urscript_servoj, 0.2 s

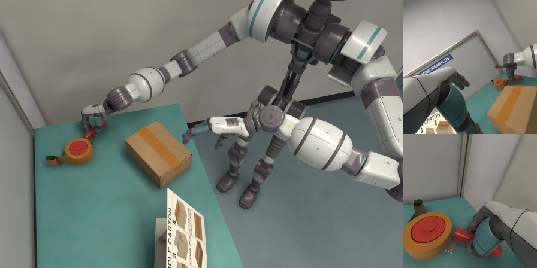R joints 25 38 -5 90 3 -82 90, 701 -593 36, 33 5 -94, 16 -99 0, 16, tips 22 36 153, 28 73 154, 6 72 154. L joints 88 44 -90 130 21 -46 68, 576 -82 298, 36 -35 -87, -62 60 -50, 119, tips 21 14 152, 30 -128 154, 5 -130 154. Torso joints 563. Base. Camera 1120 206 1137, -54 -29 -79, -60 79 11
servoj([0.4349, 0.6566, -0.0866, 1.5708, 0.0545, -1.4363, 1.5630]) # right
rq_move(221) # right
set_thumb([0.022, 0.036, 0.153]) # right
set_index([0.028, 0.073, 0.154]) # right
set_middle([0.006, 0.072, 0.154]) # right
servoj([1.5277, 0.7672, -1.5743, 2.2634, 0.3669, -0.8063, 1.1806]) # left
rq_move(0) # left
set_thumb([0.021, 0.014, 0.152]) # left
set_index([0.030, -0.128, 0.154]) # left
set_middle([0.005, -0.130, 0.154]) # left
set_torso([0.563])
set_base([0.000, 0.000, 0.0000])

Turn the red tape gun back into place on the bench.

servoj([0.4379, 0.7072, -0.0986, 1.5307, 0.1711, -1.2983, 1.4337]) # right
rq_move(253) # right
set_thumb([0.025, 0.067, 0.142]) # right
set_index([0.029, 0.052, 0.146]) # right
set_middle([0.007, 0.062, 0.150]) # right
servoj([1.5237, 0.7676, -1.5762, 2.2613, 0.3655, -0.8035, 1.1814]) # left
set_index([0.029, -0.129, 0.154]) # left
set_middle([0.006, -0.130, 0.155]) # left
set_torso([0.564])
set_base([0.000, 0.000, 0.0002])
